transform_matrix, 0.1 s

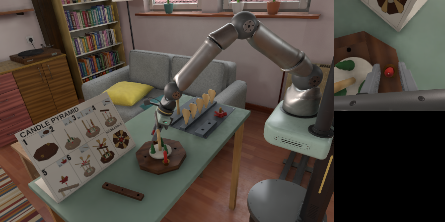R 510 494 57, 30 32 -90, 72 -69 0, 32. Base. Camera -86 1103 642, 56 -67 -48, -79 -61 -7
matrix: 0.620 0.724 0.302 0.510 0.651 -0.689 0.318 0.494 0.439 -0.001 -0.899 0.057; gripper: 0.032
base: 0.000 0.000 0.000

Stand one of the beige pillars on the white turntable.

matrix: 0.620 0.724 0.302 0.502 0.651 -0.689 0.318 0.485 0.439 -0.001 -0.898 0.082
